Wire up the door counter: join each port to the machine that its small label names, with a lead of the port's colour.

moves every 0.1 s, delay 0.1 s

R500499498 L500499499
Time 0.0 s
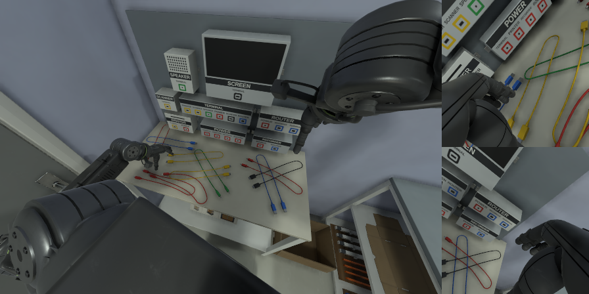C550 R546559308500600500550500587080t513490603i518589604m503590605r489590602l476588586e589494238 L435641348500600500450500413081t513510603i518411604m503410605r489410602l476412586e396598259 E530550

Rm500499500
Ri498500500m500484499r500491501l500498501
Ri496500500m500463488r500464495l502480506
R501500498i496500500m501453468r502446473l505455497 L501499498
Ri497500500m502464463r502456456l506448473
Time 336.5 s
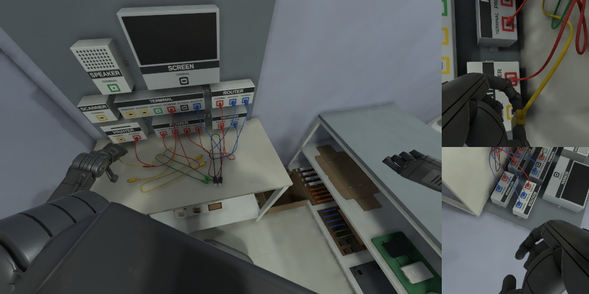C552 R624587305539542582410500543013t515522590i515557591m506536562r492534555l482533550e617581190 L384637342440576525461499408006t514474590i522450592m506462552r492463546l481465543e396599236 E521552

R499523499e500525500 L499523499e500525499
R500520499e501523500 L499520499t505487493i496512492e498523500
R500513499e502517501 L500513499e498517500
hold
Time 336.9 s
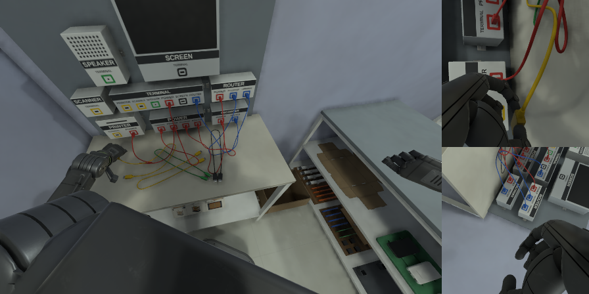C552 R624587305539542582410500543013t515522590i515557591m506536562r492534555l482533550e617581190 L383637341441576525461499408006t516474590i517449592m506462552r492463546l481465543e396600236 E521552

Lt501487494i502511494r500500501
hold
hold
hold
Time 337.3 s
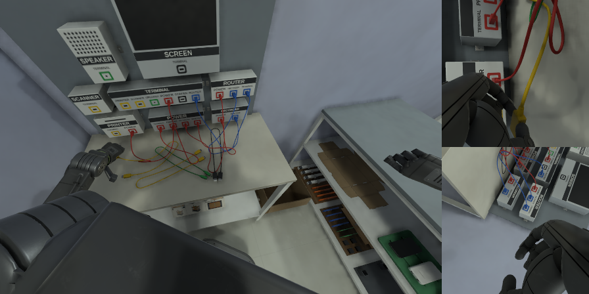C552 R624586305539542582410500543013t515522590i515557591m506536562r492534555l482533550e617581190 L384636341441576525461499408006t518474590i515450592m506462552r492463547l481465543e396600236 E521552

R500500500 L500500500
hold
L498500502500503500500
L493499507500510500500
L486498512499518500500e472465510
L481498517498525500500e465452518
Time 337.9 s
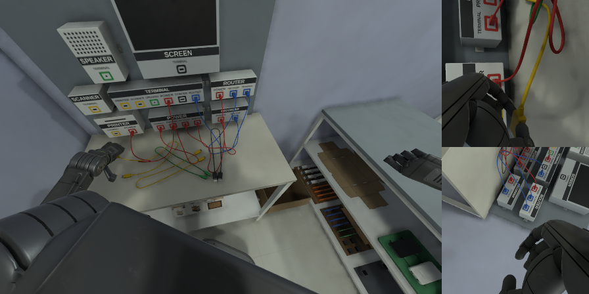C552 R624586305539542582410500543013t515522590i515557591m506536562r492534555l482533550e617581190 L383636343442576527457499410006t518474590i515449592m506462552r492463547l481465543e394598236 E521552

L478497521498530500500t499487493e466447527
L477497524498531501500t500484491i503514491e475458533
L477497526498531501500t500481489i504516489e488483537
L481499528499531501500t501479487i504519487
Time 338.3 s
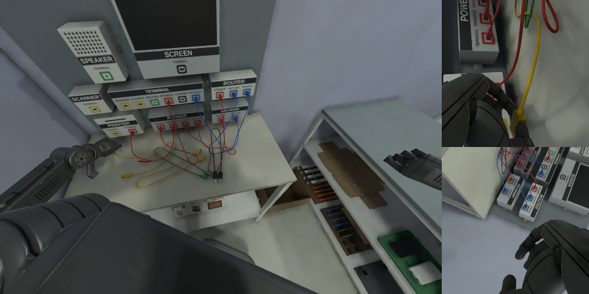C552 R624586305539542582410500543013t515522590i515557591m506536562r492534555l482533550e618581190 L376636350453577543430496429006t517474590i515449592m506462552r492463547l481465543e383582244 E521552

L487500529499533501500t501476485i505521485
L492503530500533501500t502474482i506522482
L495504529500531501500i506523481
L496504525500526501500
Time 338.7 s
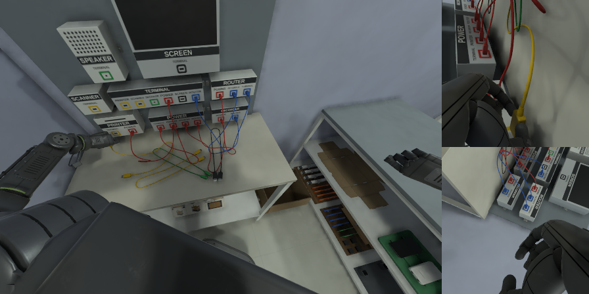C552 R624585305539542582410500543013t515522590i515557591m506536562r492534555l482533550e618581190 L371636360471578556408494461006t517474591i515449592m506462552r492463547l481465543e383583260 E521552

L496502519500520502500
L497500510
Lt501475482i506523482
Lt500479486i504520486r500500499l500500499
